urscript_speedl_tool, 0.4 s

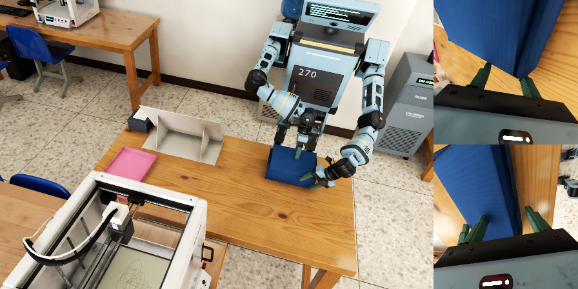R 485 1111 1133, -6 98 -19, 26 20 94, 80. L 513 1164 969, -59 78 18, 75 62 -24, 60. Base. Camera 1219, 4 69 72, 100 -6 0

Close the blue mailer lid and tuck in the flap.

speedl(in_tool([-0.002, 0.021, 0.065, -0.18, 0.00, 0.00]), a=5) # right
rq_move(62) # right
speedl(in_tool([0.000, 0.000, 0.000, 0.00, 0.00, 0.00]), a=5) # left
rq_move(115) # left
set_base([0.000, 0.000, 0.000])
